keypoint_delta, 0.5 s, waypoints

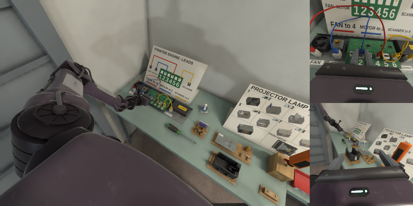R 482 583 -32, -35 7 93, 88 -31 36, 110. L -39 701 608, 50 52 69, 81 0 -59, 17. Base. Head 40 52. Camera 760, 0 79 61, 100 0 0

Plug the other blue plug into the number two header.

R501500499499500500499500500 L500516499487501509514501490 B500500500
